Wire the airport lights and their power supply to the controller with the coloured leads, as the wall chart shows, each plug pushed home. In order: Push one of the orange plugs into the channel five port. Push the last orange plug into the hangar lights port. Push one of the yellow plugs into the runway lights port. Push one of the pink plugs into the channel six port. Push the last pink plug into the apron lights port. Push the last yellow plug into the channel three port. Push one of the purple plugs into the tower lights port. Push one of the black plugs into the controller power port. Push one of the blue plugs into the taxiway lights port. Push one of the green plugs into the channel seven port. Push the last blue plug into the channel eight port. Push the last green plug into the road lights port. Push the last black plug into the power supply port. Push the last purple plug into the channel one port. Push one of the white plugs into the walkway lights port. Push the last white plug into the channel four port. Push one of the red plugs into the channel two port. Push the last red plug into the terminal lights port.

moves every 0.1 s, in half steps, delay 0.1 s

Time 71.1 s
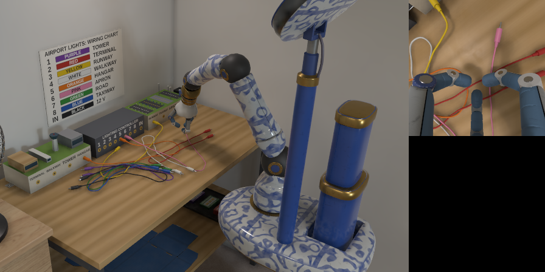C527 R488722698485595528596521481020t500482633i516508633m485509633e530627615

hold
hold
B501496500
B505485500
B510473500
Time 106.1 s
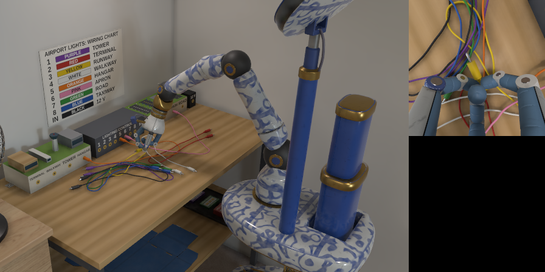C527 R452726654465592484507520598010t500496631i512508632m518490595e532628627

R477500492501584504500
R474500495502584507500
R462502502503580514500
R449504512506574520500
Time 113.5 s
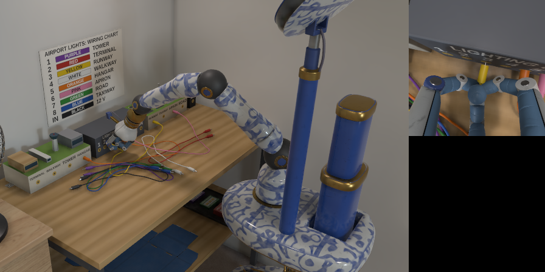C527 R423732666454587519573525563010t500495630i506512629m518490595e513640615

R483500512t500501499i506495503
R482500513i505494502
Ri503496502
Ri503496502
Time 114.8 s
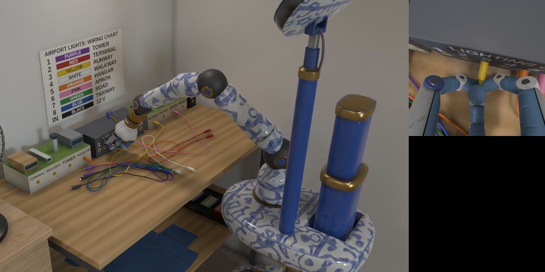C527 R423732666454587519573525563011t500495630i509511631m518490595e513640615

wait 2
Rt500490503i502497502m479512531
R503496497t500484503i506499502m469518536
R514482488500494500500t500483503i507499502
R529466478500484500500t500494501i507498502m477513516
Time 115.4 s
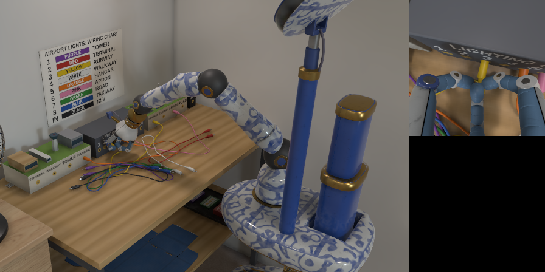C527 R424731665454587519573525564006t500484633i512510633m500500623e513640615

R549456461497470494500t500501499m484509508
R561460448496458487500t500504499i500499500m494503503
R560474441495444482500m499500500
R547488443497434477500i498501499
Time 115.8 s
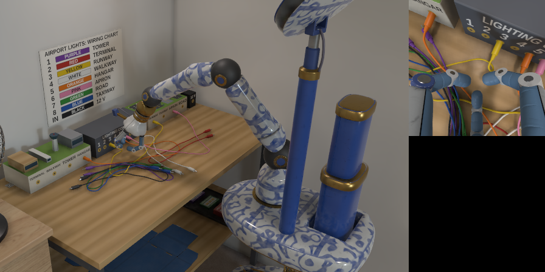C527 R434723656455589507557523579022t500482632i517508634m483510634e523631616

R519494460495432479500m502499499
R491494480494438483500
R477496498493450487500
R477498503494462492500
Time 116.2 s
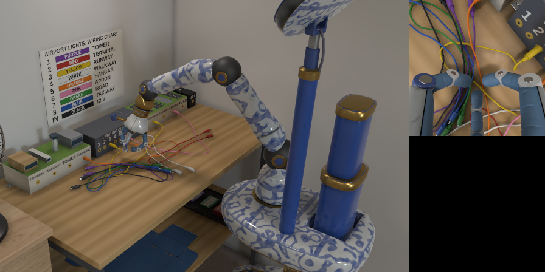C527 R437722648469594488520519596020t500482632i516509633m484509633e524631620

R486498503497478494500
hold
hold
hold
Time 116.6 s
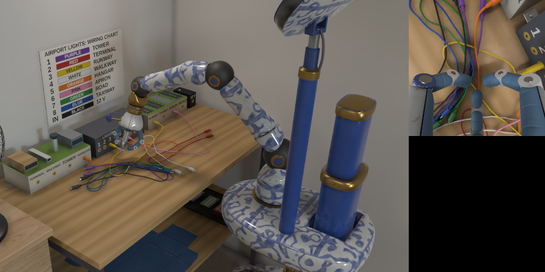C527 R434722649475595482507520598020t500482632i516509633m485509633e519636624

B500503500
B500512500
B500523500
B499534500
B499541499
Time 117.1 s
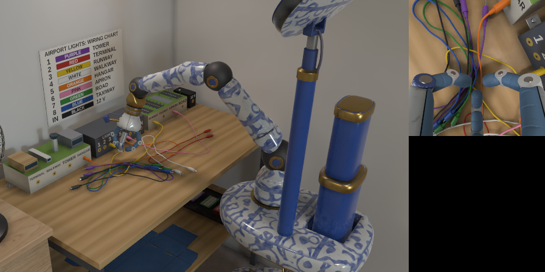C527 R432722645474595482507521598020t500482632i516509633m485509633e516636621

B499545499
B500543499
R500500500 B500538500
B500529500
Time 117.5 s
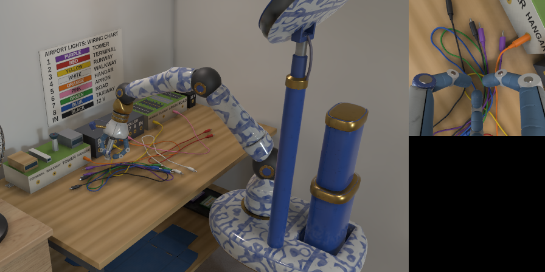C527 R422722630474595482508520598020t500482632i516509633m485509633e507636606

B499517500
hold
hold
hold
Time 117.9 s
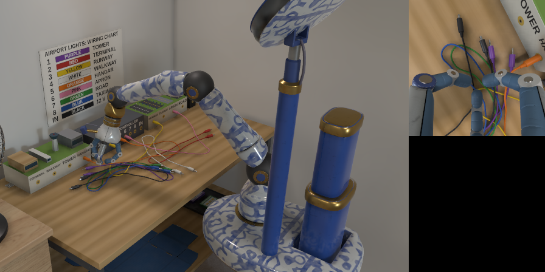C527 R418722624474595482508520598020t500482632i516509633m485509633e502636599

hold
hold
hold
R489514512500492500500
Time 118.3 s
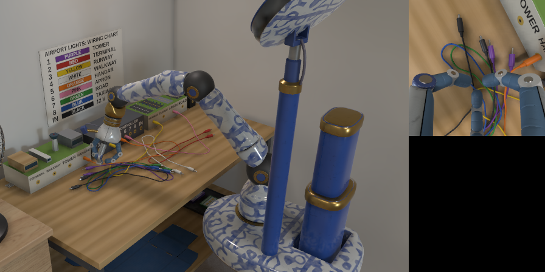C527 R418722624474595482508520598020t500482632i516509633m485509633e502636599

R478530523500484500500
R472538526500480500500
R476530524501482501500
R487516513
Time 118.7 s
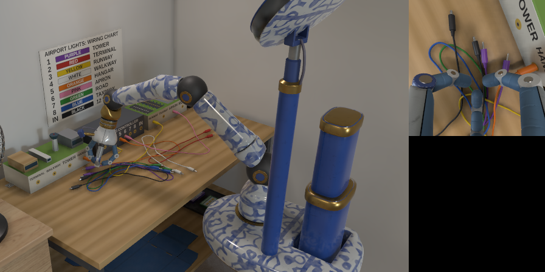C527 R413728628477595480497520598020t500482632i516509633m485509633e497642604

R494506506
R500500500499500501500
R500500500
hold
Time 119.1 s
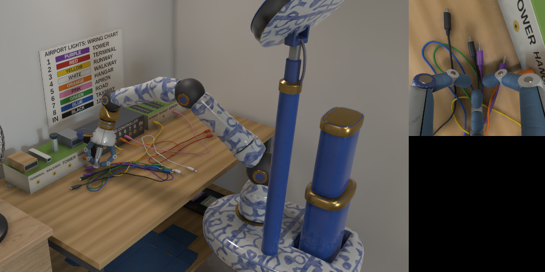C527 R412729629477595479494521598020t500482632i516509633m485509633e495645606

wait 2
Rm507496502
Rm512493491
Rm513492490
Rm512493489
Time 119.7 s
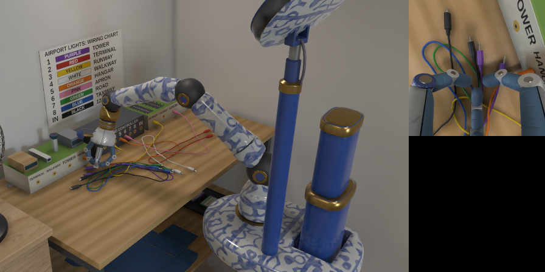C527 R412729629477595479494521598016t500482632i516509633m490506633e495645606

Rm511494488
Rm510494487
Rm509495487
Rm508495486
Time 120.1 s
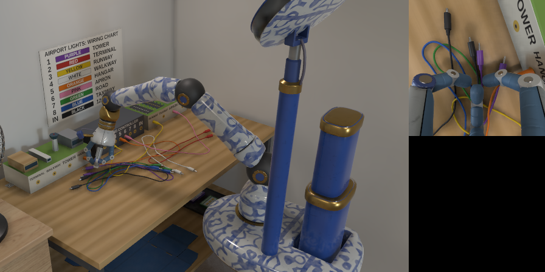C527 R412729629477595479494521598011t500483632i516509633m504498617e495645606

Rm507496488
Rm507496489
Rm506496491
Rm505497492
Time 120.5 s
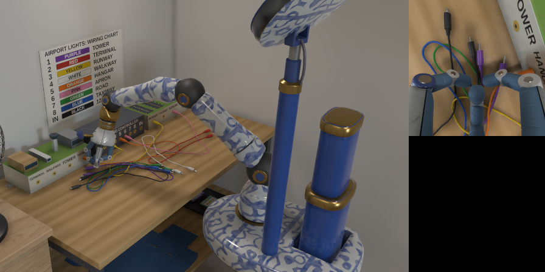C527 R412729629477595479494521598017t500483632i516509633m513493603e495645606

R499500499m502499497
R491502494499508501500m502499497
R486504489499518504500
R480504483497528506500
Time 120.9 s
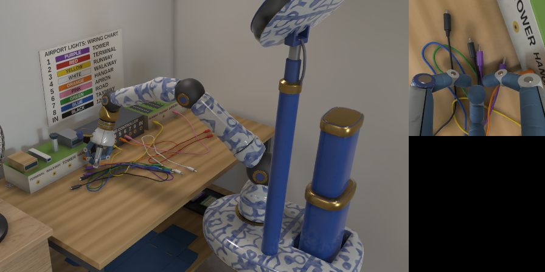C527 R411729629476595479496521598021t500483632i516509633m517490596e495645605

R474504481496532507500
R473506479497534509500
R470506479497536509500
R471506478499536507500
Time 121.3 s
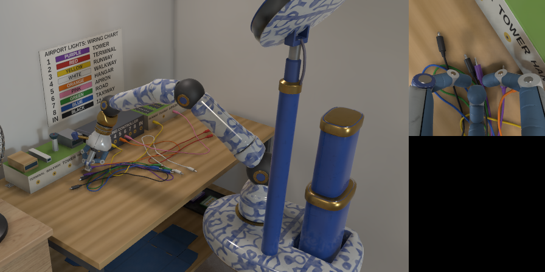C527 R406731625467593483516523596021t500483632i516509633m518490595e495644602

R471508481499532507500
R476514488500524506500
R479520496500516506500
R486522500
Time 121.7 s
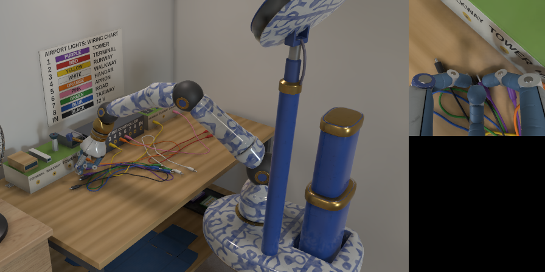C527 R400732622460591490536526590021t500483632i516509633m518490595e494644597

R494520500
R499512501
hold
hold
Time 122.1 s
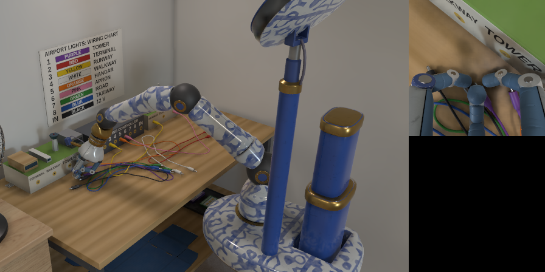C527 R398736622458590491538526588021t500483632i516509633m518490595e492646597

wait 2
R500500500
R500504500
hold
R500504500
R500504500
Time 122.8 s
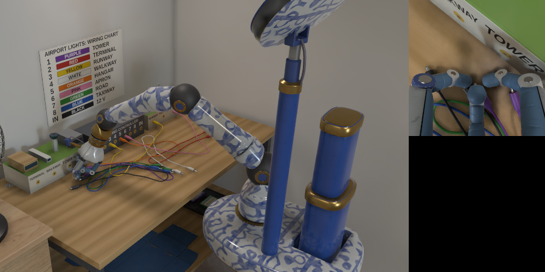C527 R398737622458590491538526589021t500483632i516509633m518490595e492646597

hold
R501502501
R501502501
R500504500
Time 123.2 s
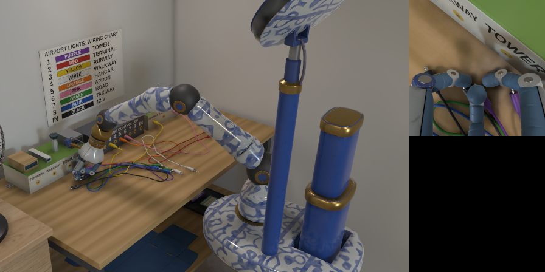C527 R398738622458590491538526589021t500483632i516509633m518490595e492646597

R500500500
hold
hold
hold
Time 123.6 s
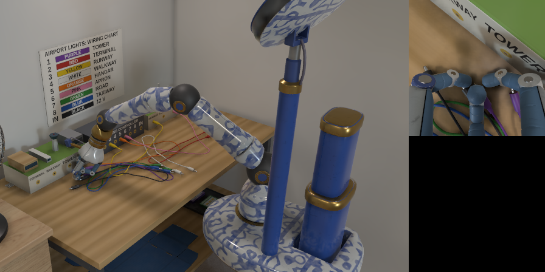C527 R398738622458590491538526589021t500482632i516509633m518490595e492646597

hold
hold
R501500499500498500500
R508498500500486497500
R516498501501472493500
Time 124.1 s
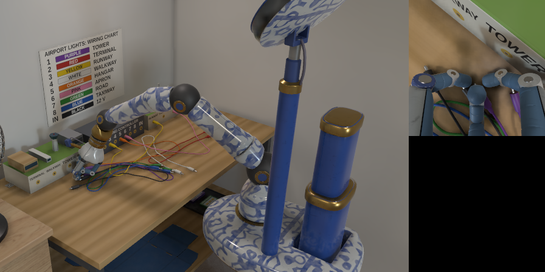C527 R398738622458590491537526589021t500482632i516509633m518490595e492646597

R520498502501466493500
R521498498501464493500
R527498501503464494500
R527500504503462494500
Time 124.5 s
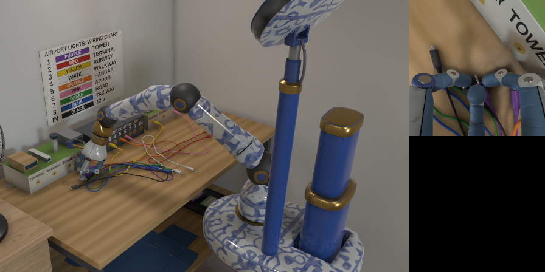C527 R403737621466593483516523596022t500482632i516509633m518490595e492647601

R528500511501462493500
R526500514501464493500
R524498515503470494500
R520498514504476496500
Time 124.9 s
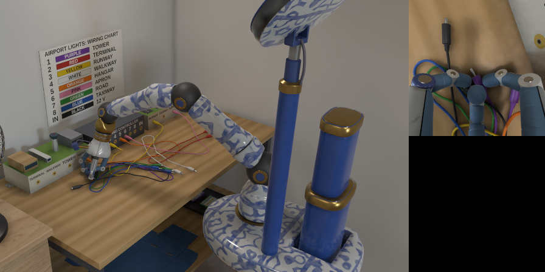C527 R409738623476594477491521597022t500482632i516509633m518490595e492648605

R513500510503484497500
R504500504
R499500501499496499500
R494500500500494500500
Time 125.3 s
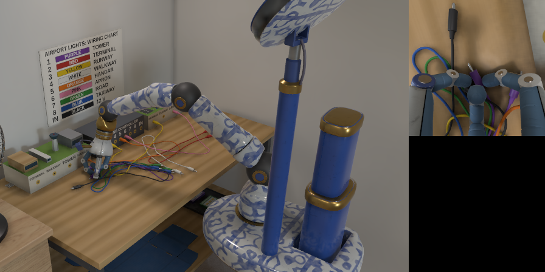C527 R411737625480595477482520596022t500482632i516509633m518490595e492649607

R494500500500494500500
hold
hold
Rt500502502i498499500
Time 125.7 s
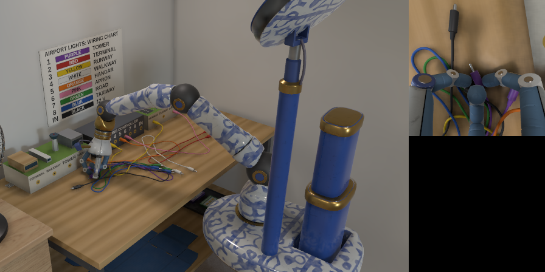C527 R410738625481595476479520596022t500482632i516509633m518490595e491650607

hold
Rt500504500i496498498
Rt500506497
Rt500506497i496498497
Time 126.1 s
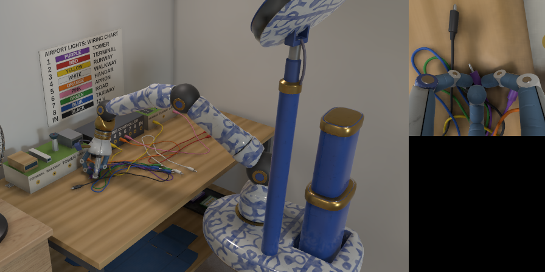C527 R410737625481595476479520596018t500485634i514508632m518490595e492650607

Rt500506497
Rt500506497i497497497
hold
hold
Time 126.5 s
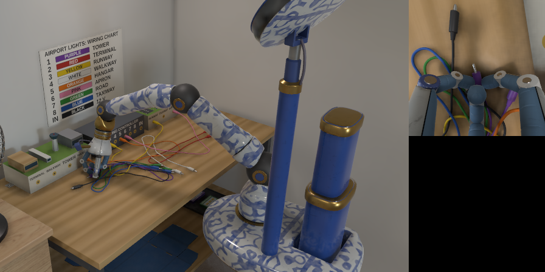C527 R410737625480595476479520596016t500488633i513509632m518490595e492650607

hold
Rt500504498
R497498497
R491496492
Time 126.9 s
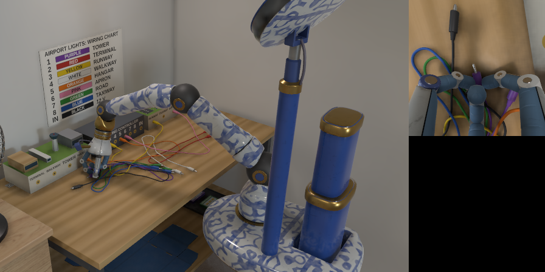C527 R410737625480595476479520596016t500489633i513509632m518490595e492650607

R484494485499506501500
R478496482499516501500
R476498479499526501500
R474500478497534503500
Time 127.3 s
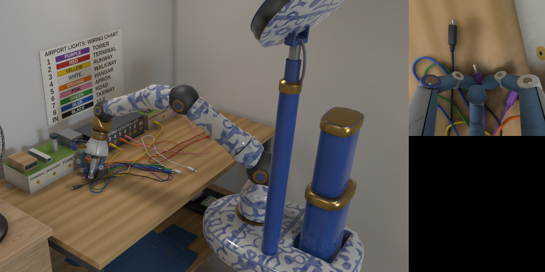C527 R406737622478595477486521597016t500489633i513510631m518490595e491651606

R474500478499534504500
R477500483499530504500
R481502485500520503500
R484502490499510501500
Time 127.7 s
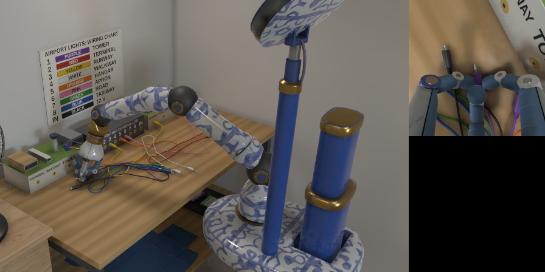C527 R401737618471594481508522597016t500489633i513510631m518490595e490650601

R490502493
R496502499
hold
hold
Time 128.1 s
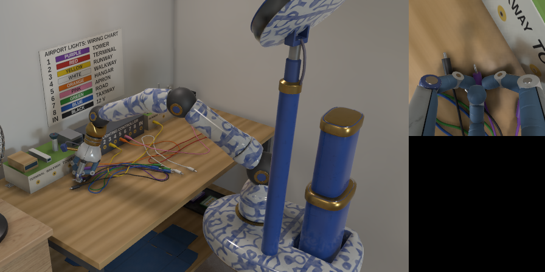C527 R399737617470594481510523597016t500489633i513510631m518490595e489651600

R493498499500510503500
R487498496499520504500
R484496493499526507500
R483496495499530507500
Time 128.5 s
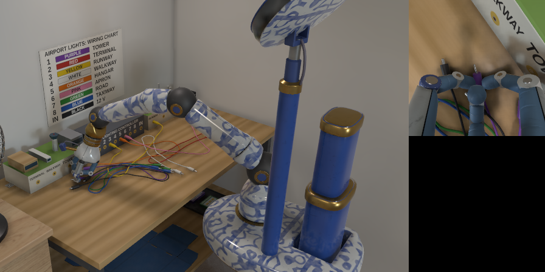C527 R398737617467593484518523595016t500489633i513510631m518490595e489650599

R480498492497534509500
R480502495499534510500
R481502493500528508500
R486502495500524506500
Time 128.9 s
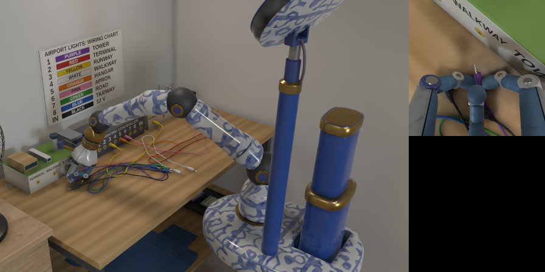C527 R393737616458590491538527588016t500489633i513510631m518490595e489649595

R487502496500520506500
R490502496501516504500
R494500497500510503500
hold
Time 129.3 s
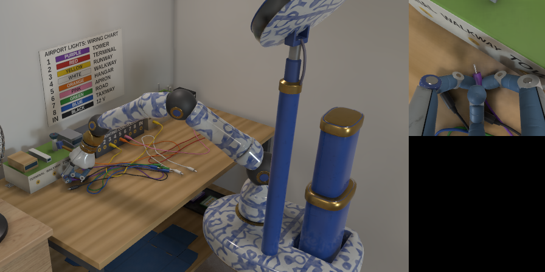C527 R391737615454589497549528583016t500490633i513510631m518490595e489649591

hold
hold
hold
Ri497497498
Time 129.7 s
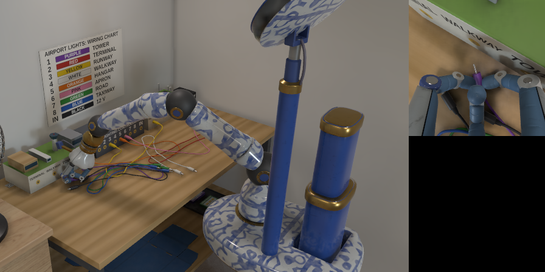C527 R391737615454589497549528582016t500490633i513510631m518490595e489648590

R501496501501498499500t500501499i499499499
R514478503500490497500t500499500i501500500
R528460505501480496500i501501500m499501501
R540458508500472494500t500498500i502501500m498501501
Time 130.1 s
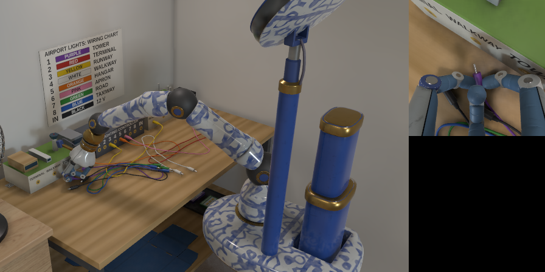C527 R392734615455589495546527585017t500489633i514510632m518490595e490648591

R540468508500470492500t500497500i502501500m497502501
R527482507500480494500t500494500i505502500m490506513
Ri504501501m481511526
Rm482510525
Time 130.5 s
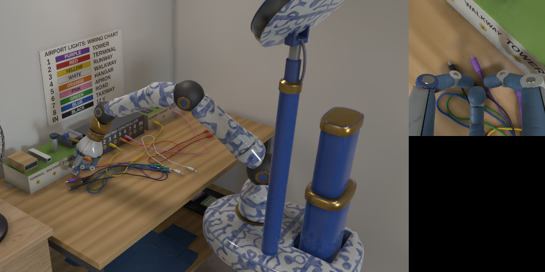C527 R399729616460591489532525591018t500485633i517511632m512493601e494643595

Ri500499501m481511520
Ri498498501m484509515
Ri497497500m488507511
Ri497498500m492505507
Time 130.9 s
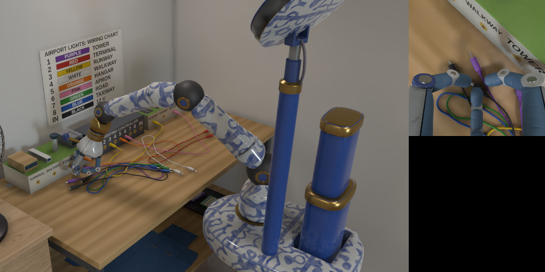C527 R399729616460591489532525591016t500482633i518511633m491505628e494643595

Rm508496501
Rm512493491
Rm512493489
Rm512493488
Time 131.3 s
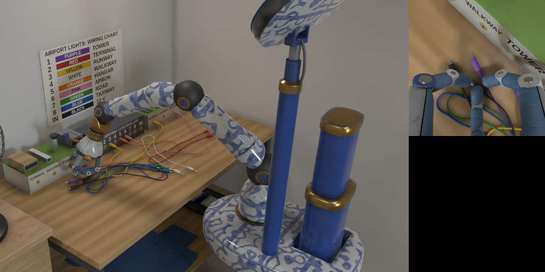C527 R399729616460591489532525591011t500482633i515509633m496503628e494643595

Rm510494487
Rm509494487
Rm508495487
Rm507496487
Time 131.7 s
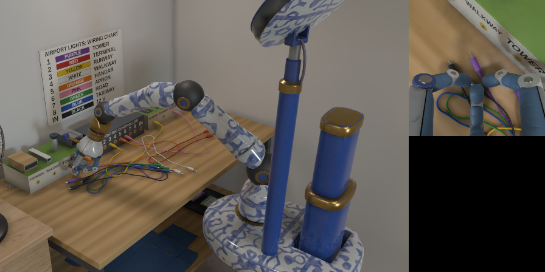C527 R399729616460591489532525591013t500482633i515509633m507496612e494643595

Rm507496489
Rm507496490
Rm506497492
hold
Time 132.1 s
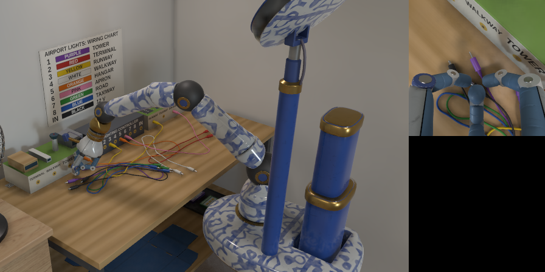C527 R399729616460591489532525591019t500482633i515509633m515491600e494643595

hold
R504504504500484500500
R507506510500470500500
R510508513500466500500
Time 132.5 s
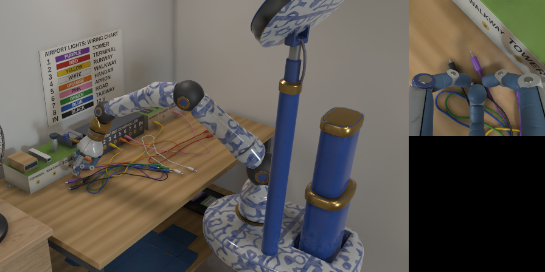C527 R400729617461591486526525593021t500482633i515509633m518490596e494643596

R509508511500470500500
R506504506499480501500
hold
hold
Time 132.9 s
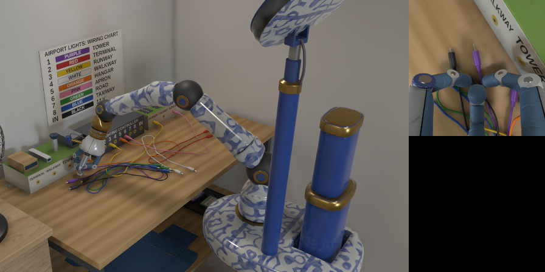C527 R401731618464591479508525596021t500482633i515509633m518490596e494645601

hold
R491506497
R483512495
R480520492501502499500
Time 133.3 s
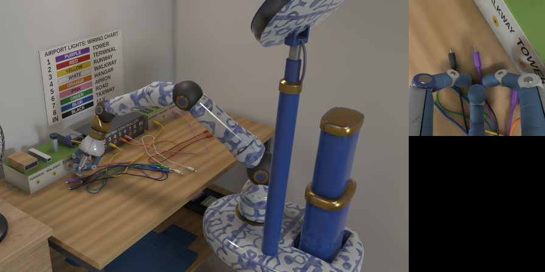C527 R400732618464591479508526596021t500482633i515509633m518490596e493646602

R483520492
R490520496
R496518501
R500512500
